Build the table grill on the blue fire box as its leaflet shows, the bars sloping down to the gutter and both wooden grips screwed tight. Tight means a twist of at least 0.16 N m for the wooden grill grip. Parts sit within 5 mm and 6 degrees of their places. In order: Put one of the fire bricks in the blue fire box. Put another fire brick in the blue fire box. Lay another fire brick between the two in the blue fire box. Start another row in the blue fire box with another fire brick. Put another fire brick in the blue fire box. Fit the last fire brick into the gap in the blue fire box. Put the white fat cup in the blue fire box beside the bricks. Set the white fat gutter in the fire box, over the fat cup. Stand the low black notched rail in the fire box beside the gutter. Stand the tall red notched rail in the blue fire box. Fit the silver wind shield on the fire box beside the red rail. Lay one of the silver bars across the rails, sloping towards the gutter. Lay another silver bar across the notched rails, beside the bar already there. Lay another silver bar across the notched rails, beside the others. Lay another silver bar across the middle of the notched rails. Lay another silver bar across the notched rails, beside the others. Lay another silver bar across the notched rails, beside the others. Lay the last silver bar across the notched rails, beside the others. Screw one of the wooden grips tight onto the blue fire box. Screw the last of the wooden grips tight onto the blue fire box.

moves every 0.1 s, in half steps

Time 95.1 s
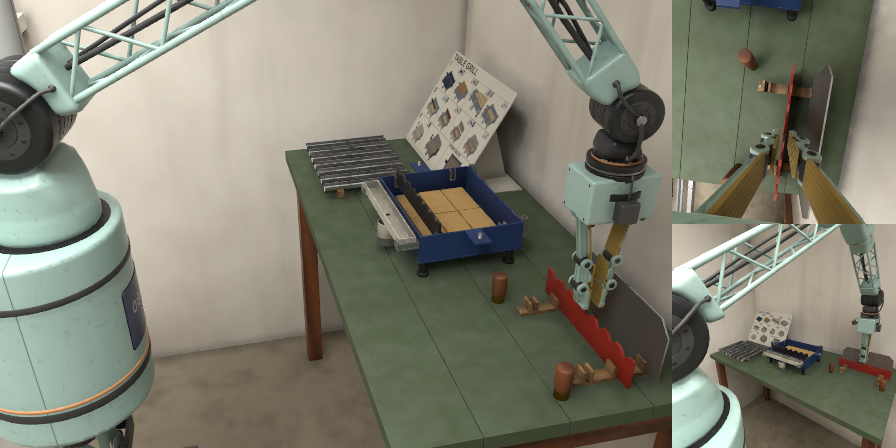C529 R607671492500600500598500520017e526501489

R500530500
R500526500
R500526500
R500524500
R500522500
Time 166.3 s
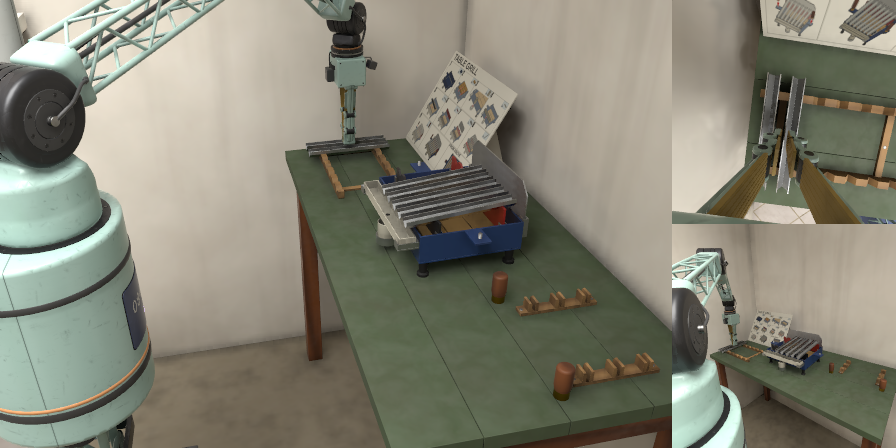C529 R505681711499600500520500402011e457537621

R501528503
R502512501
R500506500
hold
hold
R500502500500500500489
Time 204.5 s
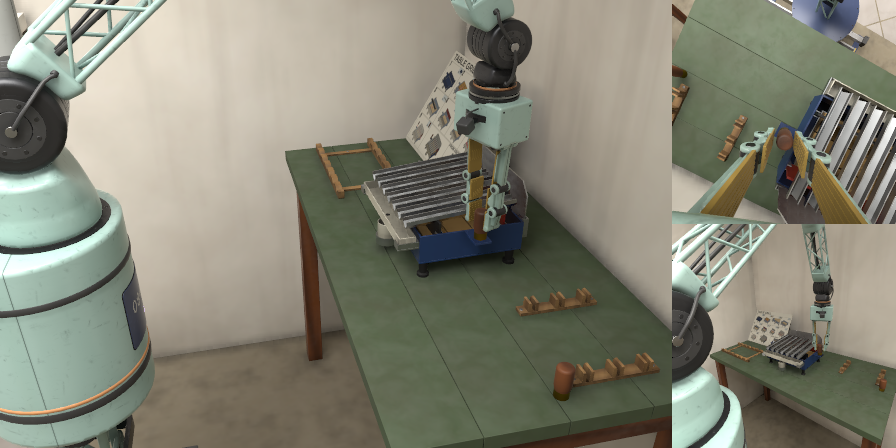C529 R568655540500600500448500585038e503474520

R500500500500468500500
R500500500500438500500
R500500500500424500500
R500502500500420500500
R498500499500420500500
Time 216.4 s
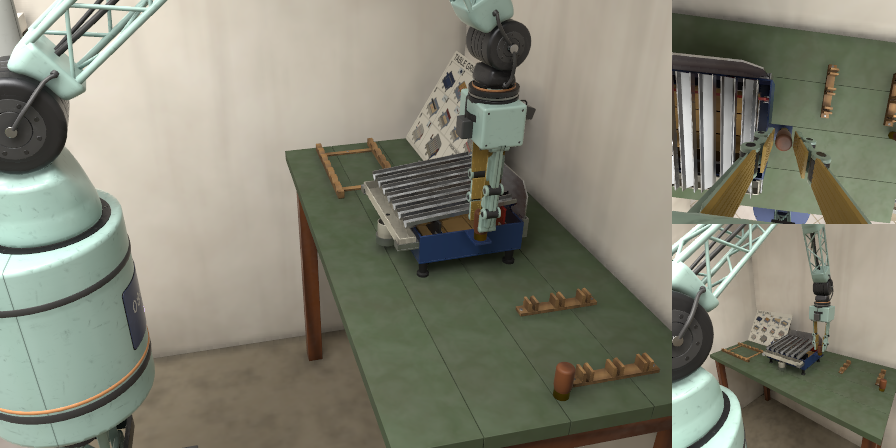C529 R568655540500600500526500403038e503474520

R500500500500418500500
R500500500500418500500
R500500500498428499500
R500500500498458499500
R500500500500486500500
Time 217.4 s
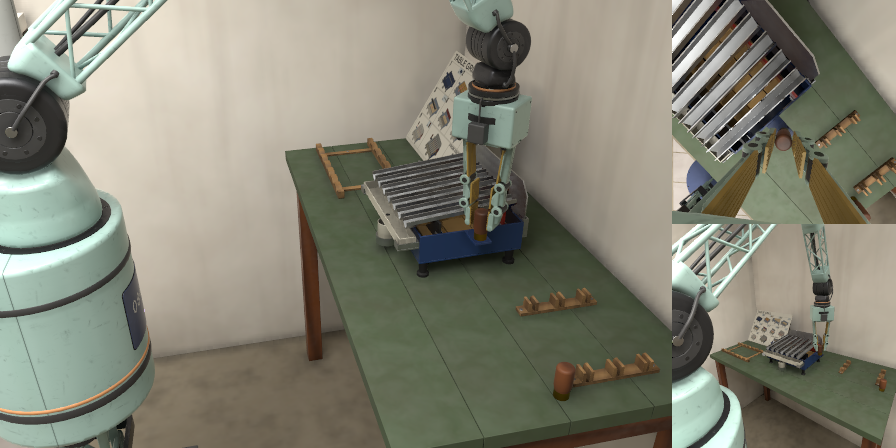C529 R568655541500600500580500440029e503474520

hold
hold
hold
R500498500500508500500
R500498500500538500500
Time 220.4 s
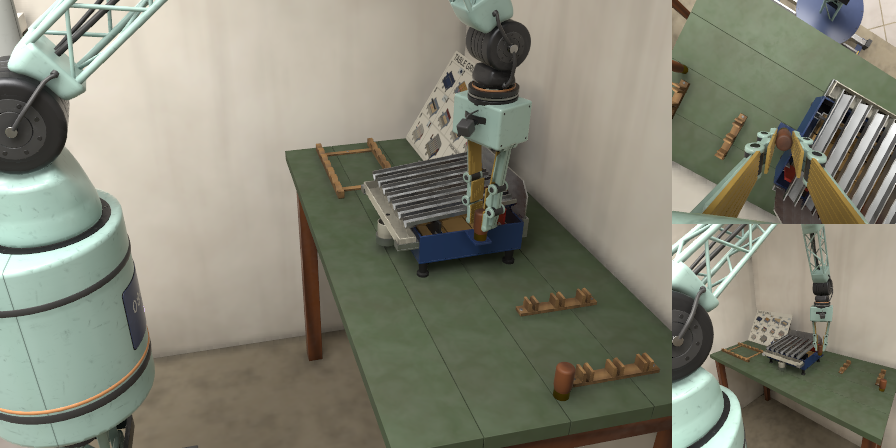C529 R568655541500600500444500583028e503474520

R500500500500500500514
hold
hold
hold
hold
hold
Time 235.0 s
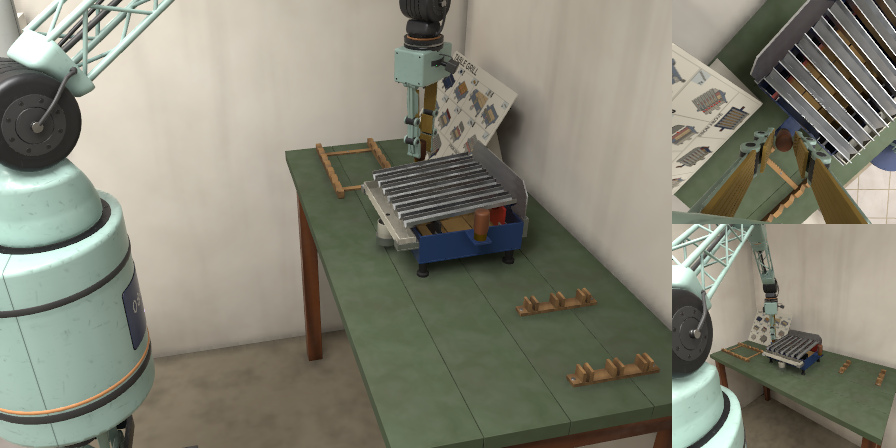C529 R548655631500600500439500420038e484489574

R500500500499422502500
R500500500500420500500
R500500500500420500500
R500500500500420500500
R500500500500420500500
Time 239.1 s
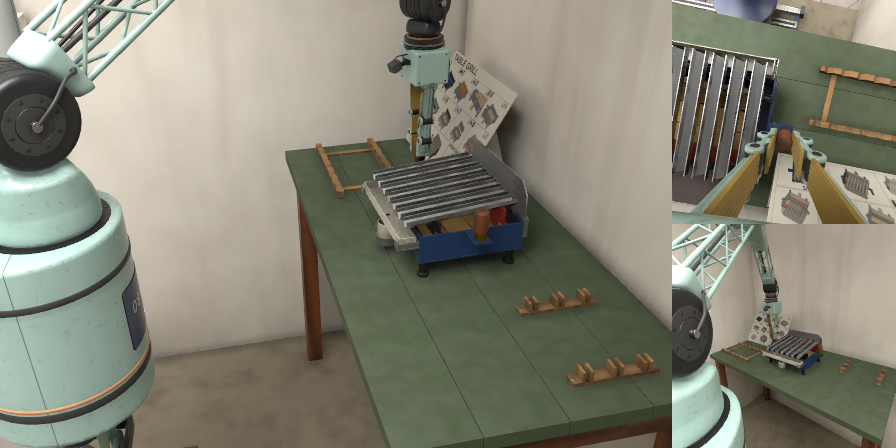C529 R547655631500600500482500598028e484489574

R501500498500580500500
R500500500500580500500
R500500500500580500500
R500500500500580500500
R501500498500580500500
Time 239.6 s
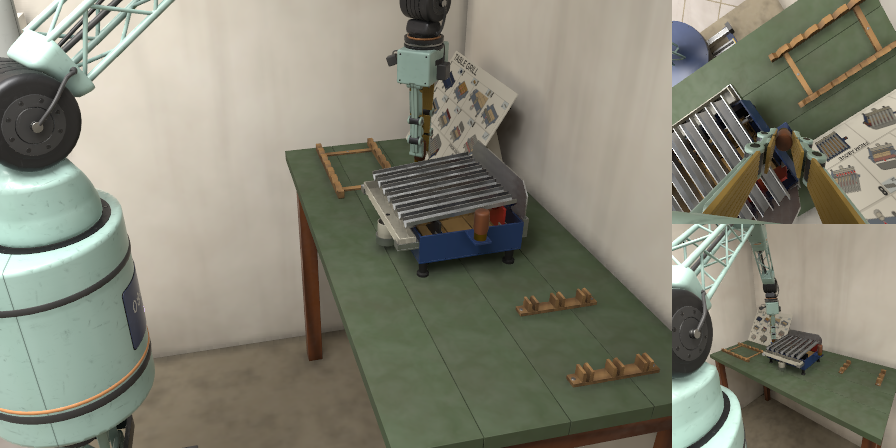C529 R547655631500600500556500583028e484489574

R501500498500580500500
R501500498500580500500
R500500500500580500500
R500500500500580500500
R500500500500580500500
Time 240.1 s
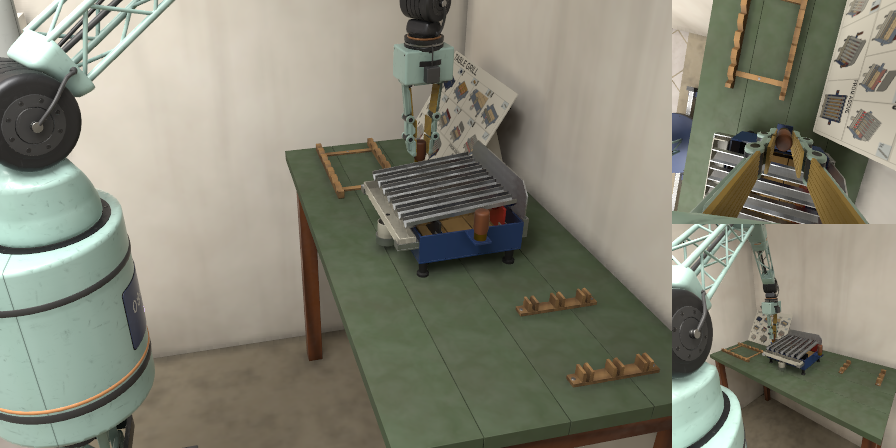C529 R547655631500600500598500521028e484489574

R501500498500580500500
R501500498500580500500
R501500498500580500500
R500500500500580500500
R500500500500580500500
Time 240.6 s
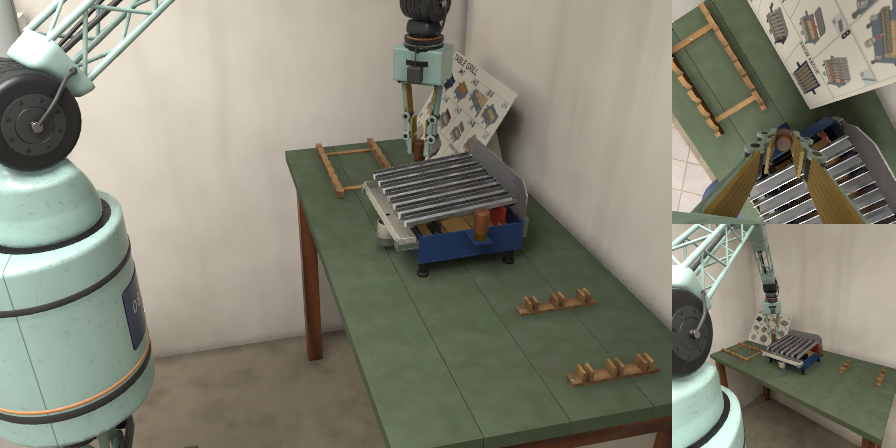C529 R548655631500600500585500447028e484489574

R500500500500580500500
R501500498500580500500
R501500498500580500500
R501500498500580500500
R500500500500580500500
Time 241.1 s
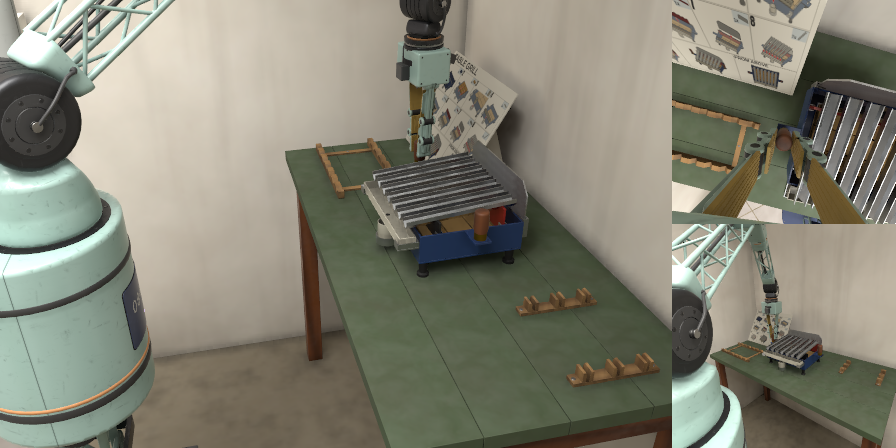C529 R548655631500600500525500403028e484489573

R500500500500580500500
R500502500500580500500
R501502498500580500500
R501502498500580500500
R501502498500580500500
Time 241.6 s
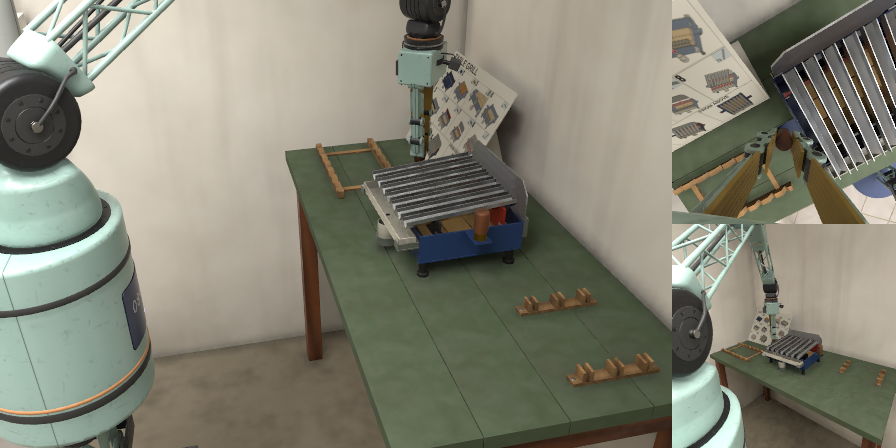C529 R548655631500600500450500413028e484489574

R500502500500580500500
R500502500500580500500
R500502500500580500500
R501502498500580500500
R501502498500580500500
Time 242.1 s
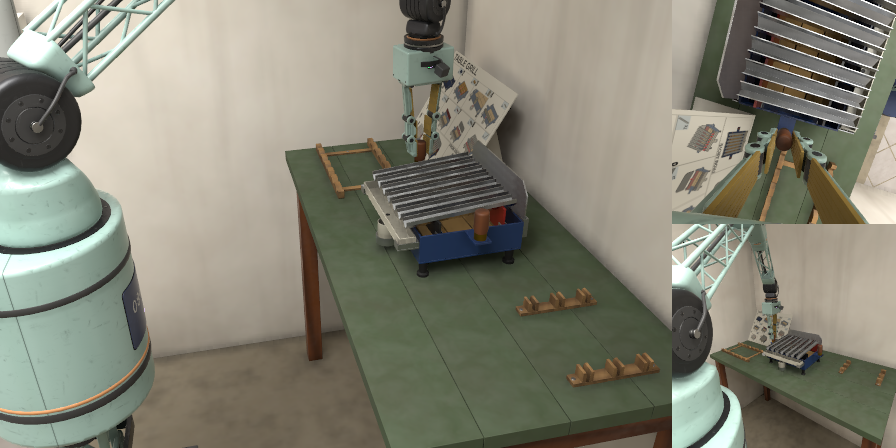C529 R547655631500600500404500472028e484489574

R501502498500580500500
R500502500500580500500
R500502500500580500500
R500502500500580500500
R501502498500560500500
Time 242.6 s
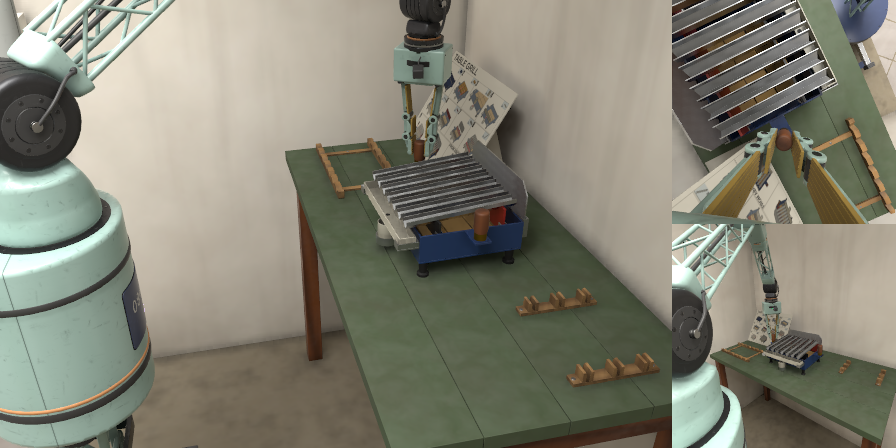C529 R547655631500600500411500546028e484489574

R501502498500526500500
hold
hold
R500500500500500500500
hold
hold
hold
R500500500
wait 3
R500500500500500500510
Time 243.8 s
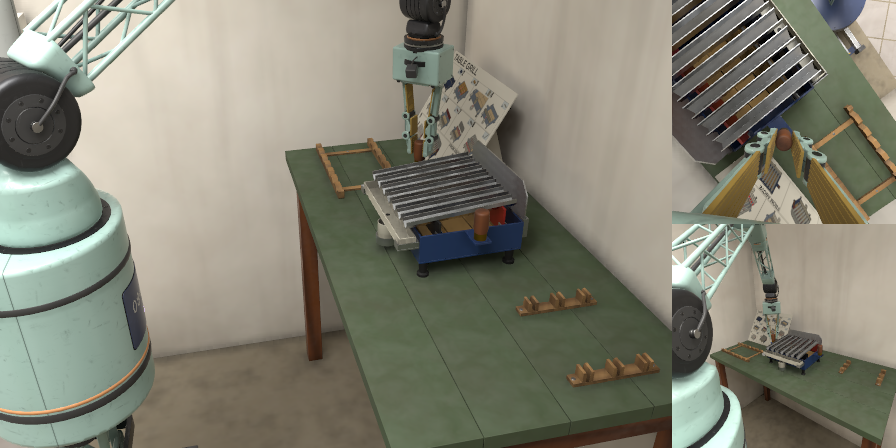C529 R547655631500600500417500556028e484489574

hold
hold
hold
hold
R500500500500478500500
R500500500500446500500
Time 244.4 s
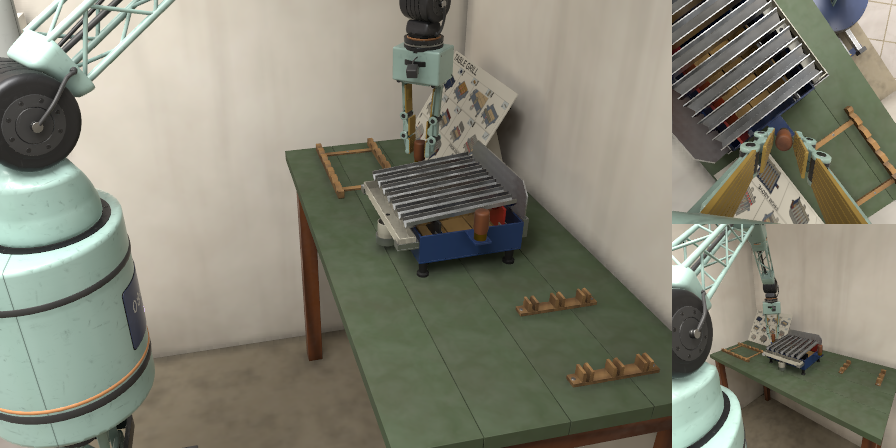C529 R547655631500600500414500551038e484489574

R500500500500430500500
R500500500500424500500
R500500500500422500500
R500500500500420500500
R500500500500420500500
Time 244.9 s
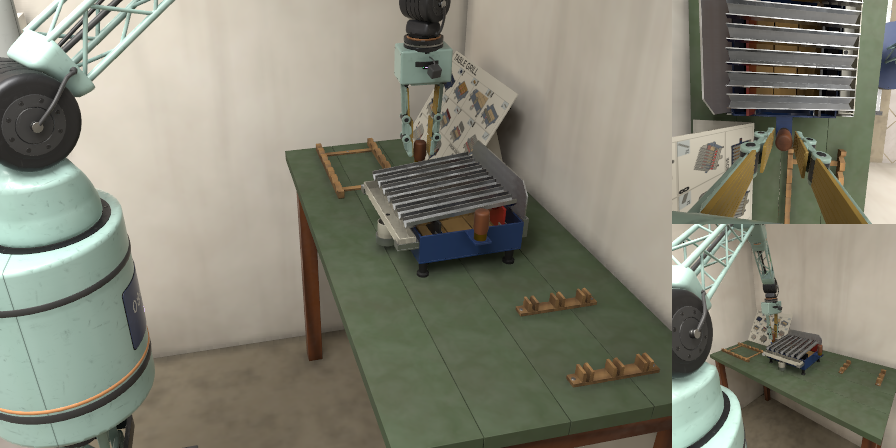C529 R547655631500600500402500482038e484489574

R500500500500420500500
R501500498500420500500
R501500498500422500500
R500502500500420500500
R499502502500420500500
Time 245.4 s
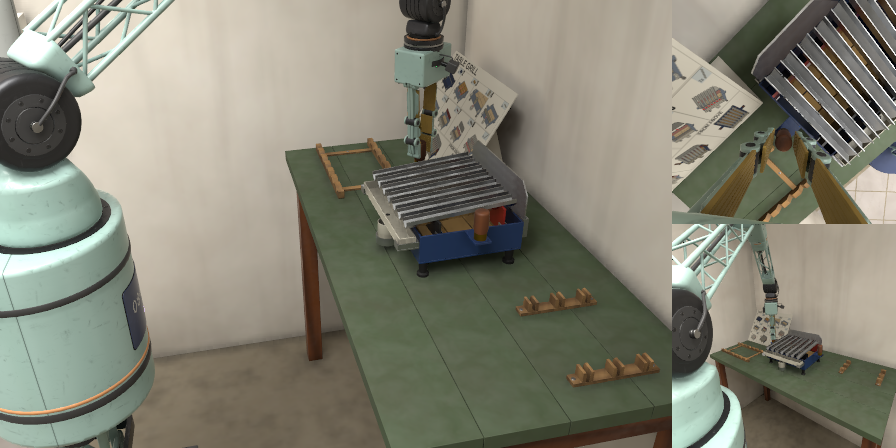C529 R548655631500600500442500419038e484489574

R500500500500420500500
R500498500500420500500
R500500500500420500500
R500502500500420500500
R500500500500420500500
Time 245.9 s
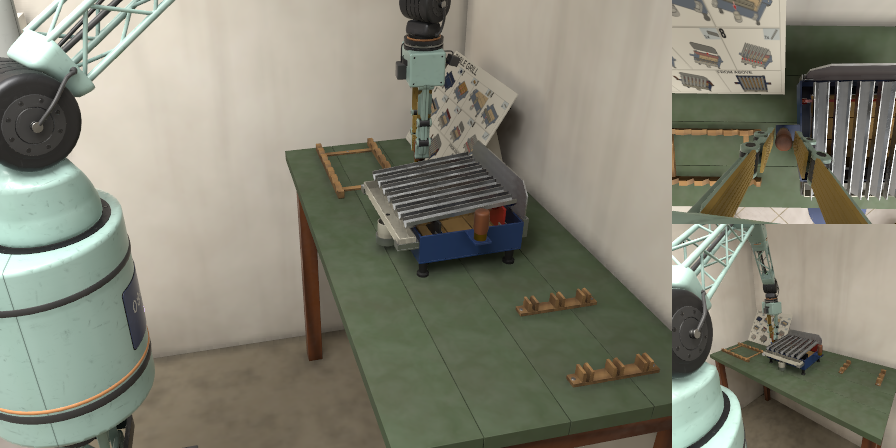C529 R547655631500600500515500401038e484489574

R500498500500420500500
R502500501498420499500
R502502501498420499500
R500500500500420500500
R498498499500420500500
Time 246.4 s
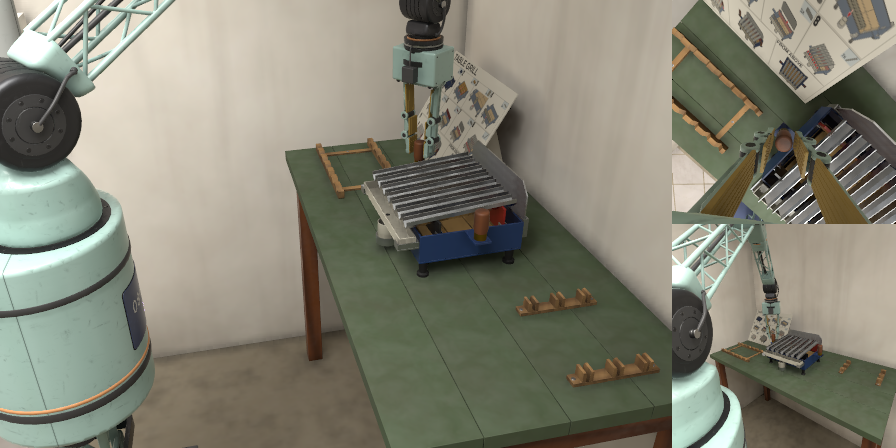C529 R548655631500600500579500439039e484489574

R500500500500420500500
R500502500500420500500
R501500498500422500500
R500498500500422500500
R499500502500420500500
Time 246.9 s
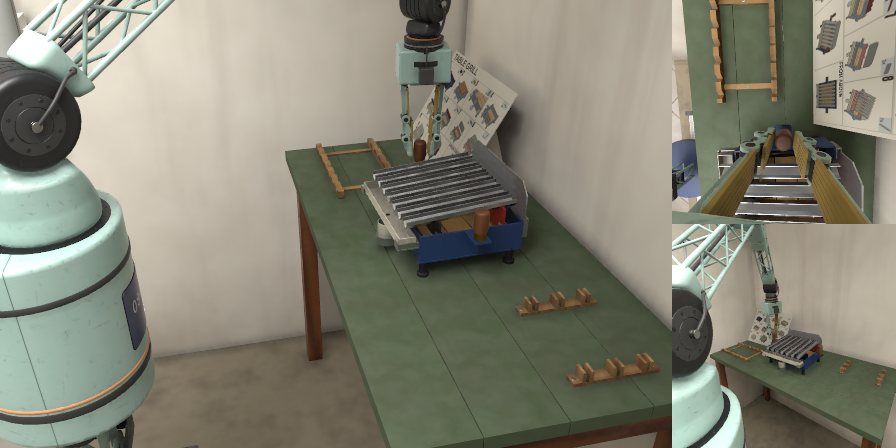C529 R548655631500600500599500511038e484489574

R500502500500420500500
R500500500500420500500
R500498500500420500500
R500500500500420500500
R500500500500422500500
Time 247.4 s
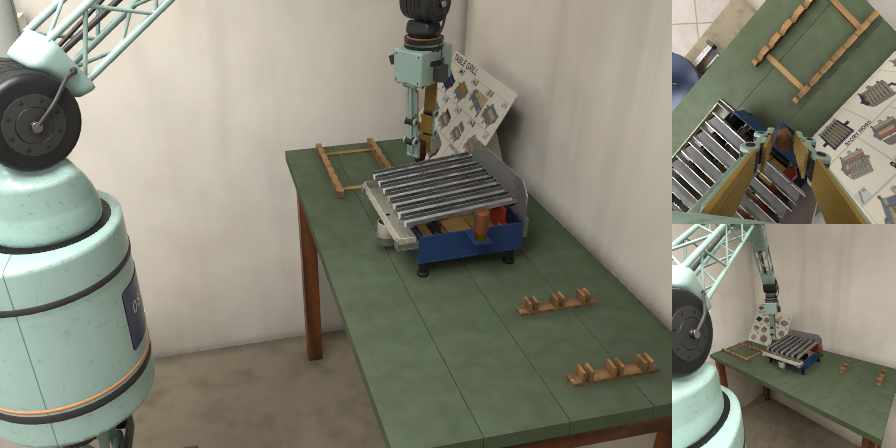C529 R548655631500600500564500577038e484489574

R500500500500420500500
R500500500500420500500
R500500500500420500500
R500500500500420500500
R500500500500420500500
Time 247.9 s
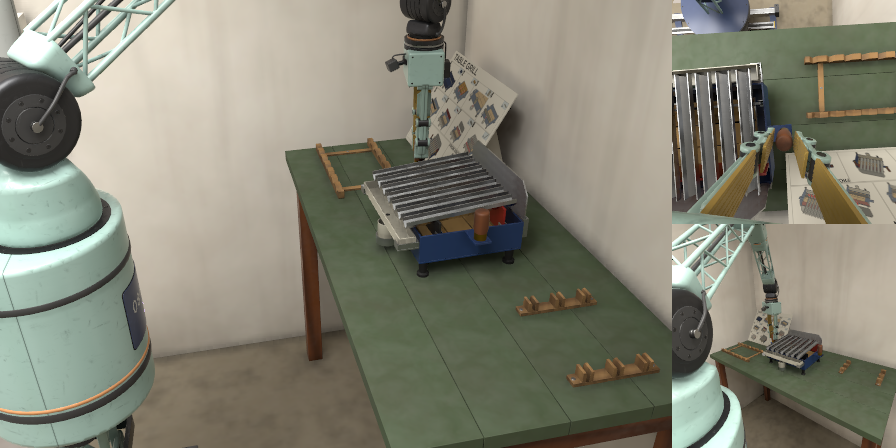C529 R548655631500600500492500600038e484489574

R500500500500420500500
R500500500500442500500
R500500500500474500500
hold
hold
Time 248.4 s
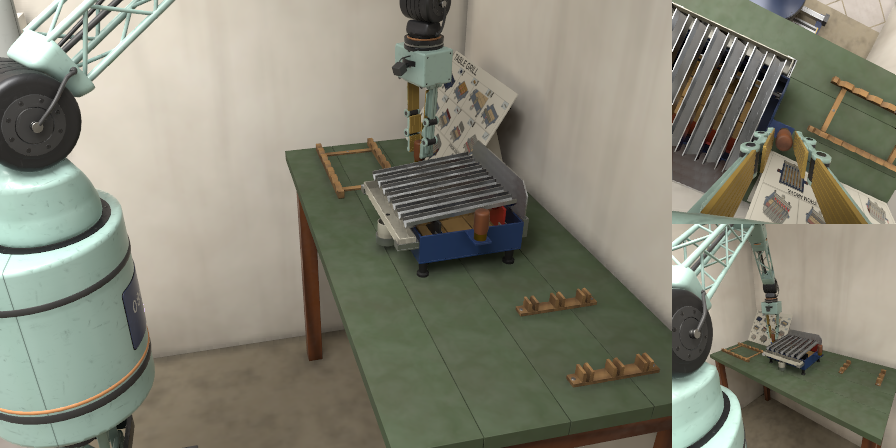C529 R548655631500600500452500588038e484489574

R500500500500502500482
hold
hold
hold
hold
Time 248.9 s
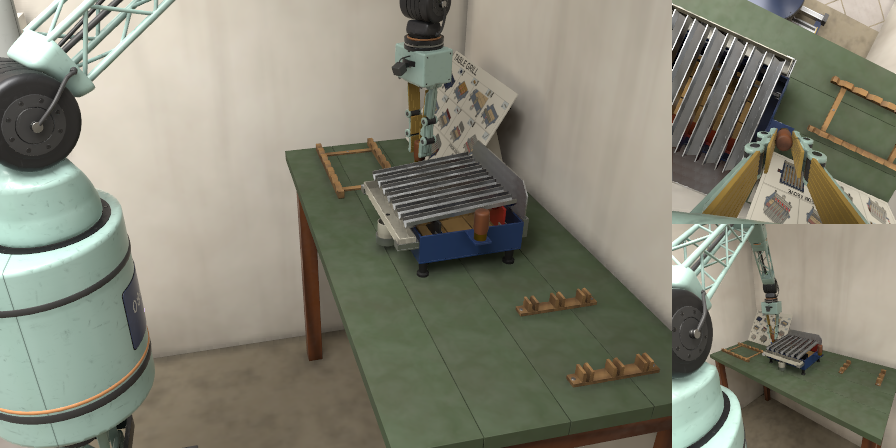C529 R548655631500600500453500588028e484489574

hold
R500500500500508500500
R500500500500538500490
R500500500500566500500
R500500500500578500500
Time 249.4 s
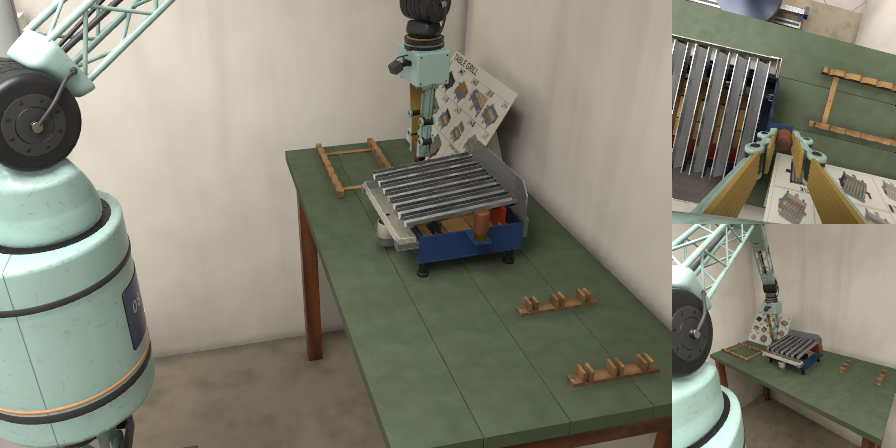C529 R548655631500600500478500598028e484489574

R500500500500580500500
R500500500500580500500
R500500500500580500500
R500500500500580500500
R500500500500580500500
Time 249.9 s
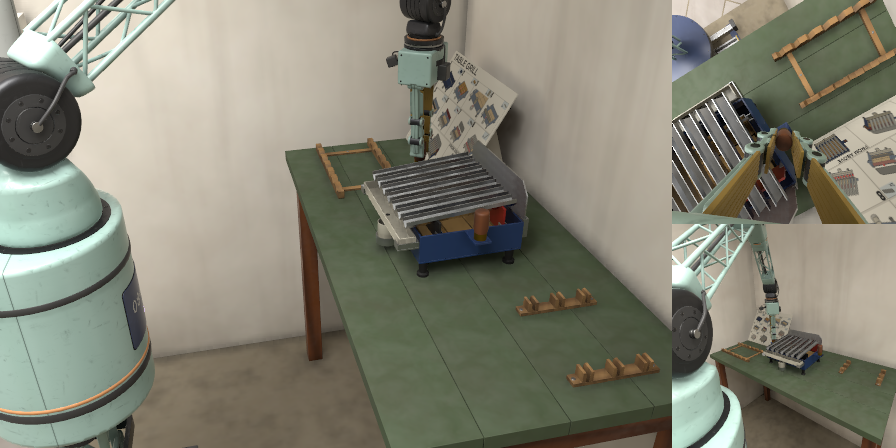C529 R548655631500600500552500585028e484489574

R500500500500580500500
R500500500500580500500
R500500500500580500500
R500500500500580500500
R500500500500580500500
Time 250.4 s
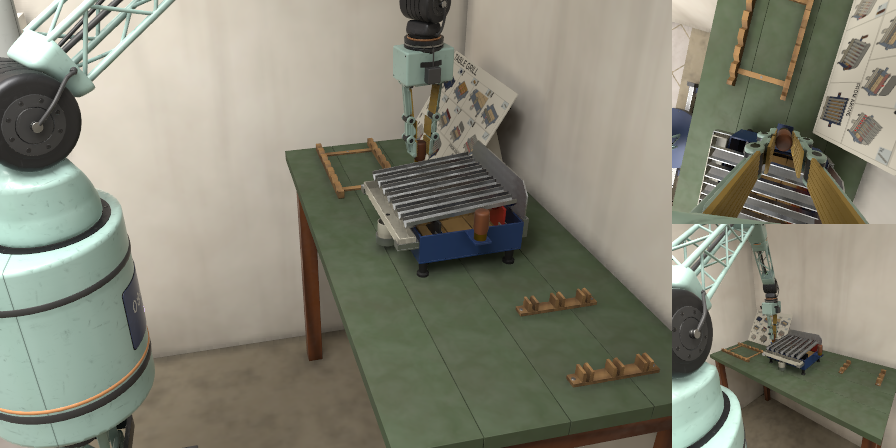C529 R548655631500600500597500526028e484489574

R500500500500580500500
R500500500500580500500
R500500500500580500500
R500500500500580500500
R500500500500580500500
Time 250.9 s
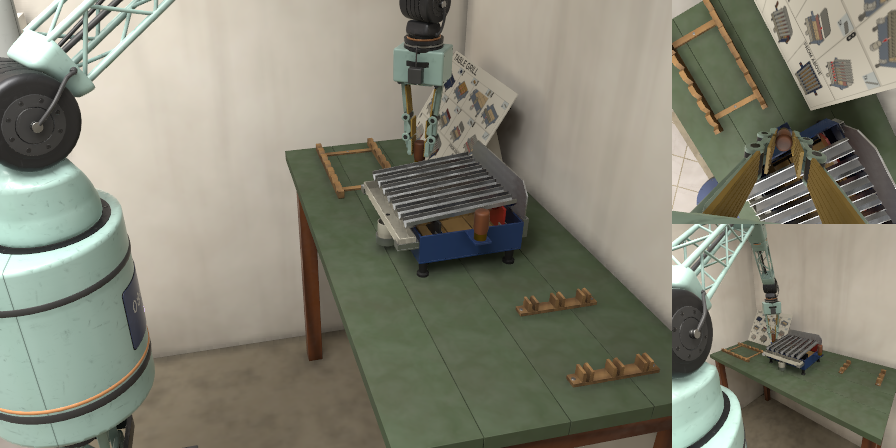C529 R547655631500600500587500451028e484489574

R500500500500580500500
R500500500500580500500
R500500500500580500500
R500500500500580500500
R500500500500580500500
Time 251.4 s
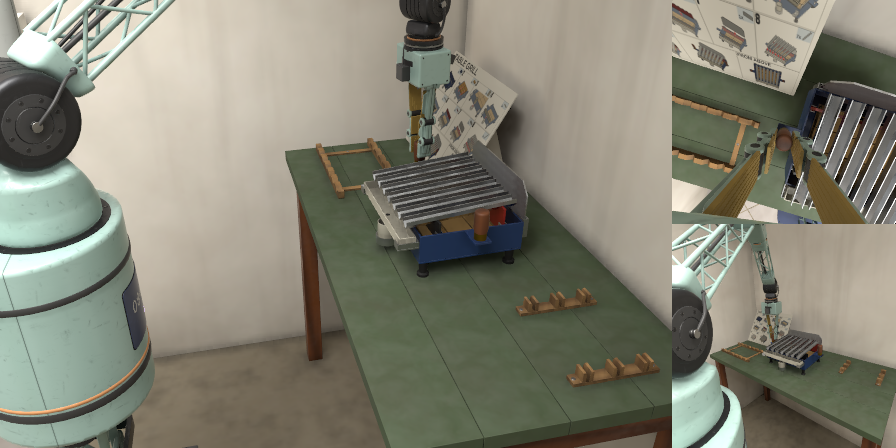C529 R547655631500600500529500404028e484489574

R500500500500580500500
R500500500500580500500
R501500498500580500500
R501500498500580500500
R500500500500580500500
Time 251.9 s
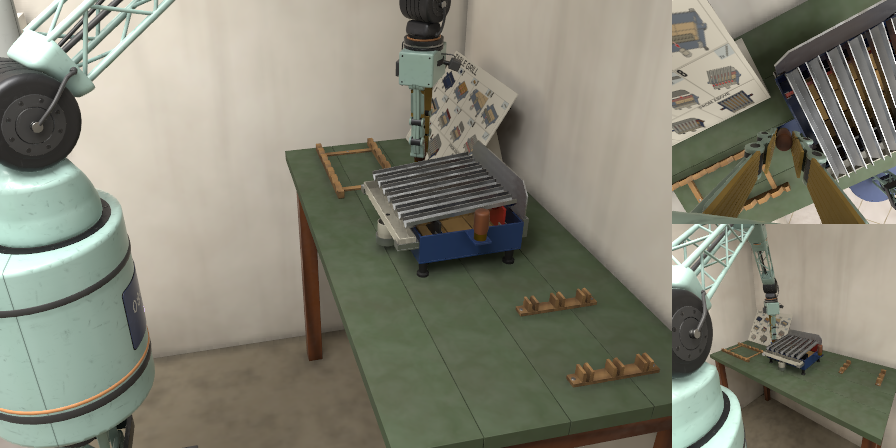C529 R547655631500600500454500411028e484489574

R500500500500580500500
R500500500500580500500
R501500498500580500500
R501500498500580500500
R501500498500580500500
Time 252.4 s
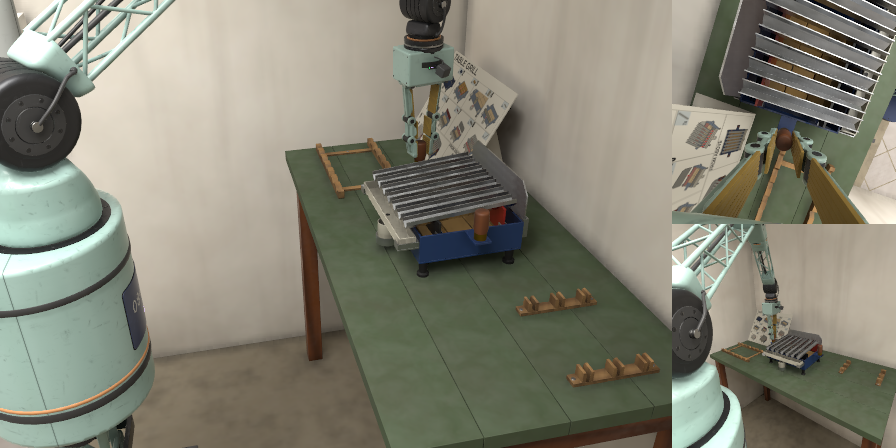C529 R547655631500600500405500468028e484489574

R500500500500580500500
R500500500500580500500
R500500500500580500500
R501500498500580500500
R501500498500568500500
